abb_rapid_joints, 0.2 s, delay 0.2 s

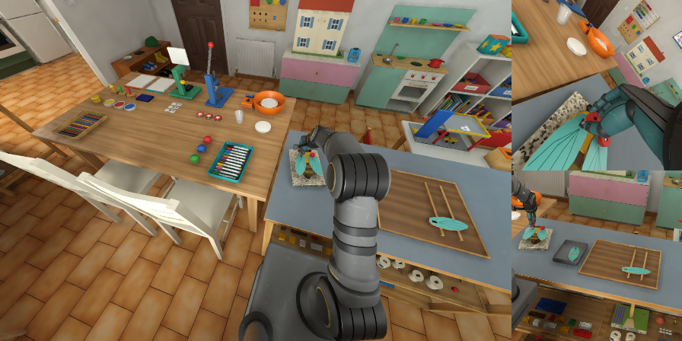R joints -21 39 -11 85 23 20 -20, 611 151 78, 0 0 -100, 96 28 0, 15, tips 13 24 104, 18 51 105, 3 53 105. Torso joints 488. Base. Camera 10 183 671, 57 19 -80, 32 -95 0
MoveAbsJ [-21.4,39.1,-10.9,85.4,22.7,20.2,-20.0], vmax, fine, tool0;
g_MoveTo 15.2;
Set_thumb [13.3,24.3,104.3];
Set_index [17.6,50.9,105.0];
Set_middle [3.3,53.3,105.2];
Set_torso [487.7];
Set_base [0.0,0.0,0.0];

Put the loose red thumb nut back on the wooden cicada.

MoveAbsJ [-20.2,39.5,-9.3,85.9,23.3,19.2,-21.4], vmax, fine, tool0;
g_MoveTo 0.2;
Set_thumb [14.1,36.0,100.7];
Set_index [17.1,43.9,102.6];
Set_middle [3.1,48.4,103.4];
